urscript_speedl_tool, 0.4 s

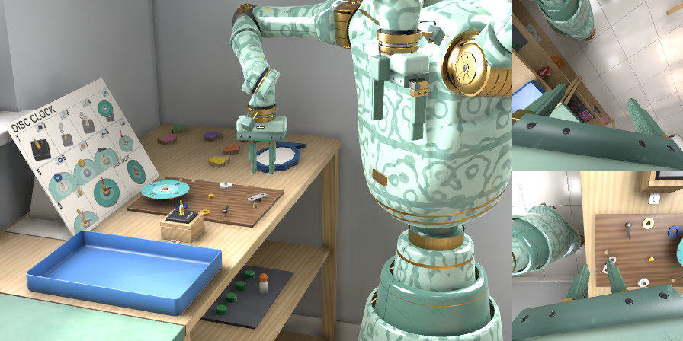R -3 709 1878, 0 100 -1, -99 0 14, 31. L 218 430 1336, 0 100 0, 40 0 -92, 110. Base. Camera 825, -1 36 93, 100 3 0

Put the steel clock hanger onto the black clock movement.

speedl(in_tool([-0.127, 0.025, 0.101, -0.01, -0.01, 1.24]), a=5) # right
rq_move(183) # right
speedl(in_tool([0.000, 0.000, 0.000, 0.00, 0.00, 0.00]), a=5) # left
rq_move(0) # left
set_base([0.000, 0.000, 0.000])
